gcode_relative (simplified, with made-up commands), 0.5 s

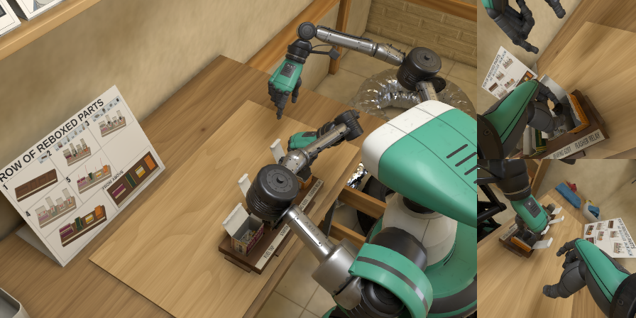R 521 -239 1052, -1 0 -100, 0 100 0, 48, tips 15 4 124, 15 90 125, 6 44 74, -10 40 66, -21 39 60. L 418 -140 961, 5 20 -98, -100 0 -5, 13, tips 15 -28 124, 15 -68 125, 7 -44 65, -10 -41 58, -22 -41 52. Base. Camera 30 756 2009, 38 -57 -73, -83 -56 0

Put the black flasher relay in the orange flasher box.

T1 G91 G1 X0.0 Y0.0 Z0.0 A0.0 B0.0 C0.0 S47.8
T2 G91 G1 X-1.2 Y-0.1 Z-41.9 A0.0 B0.0 C-0.5 S0.0
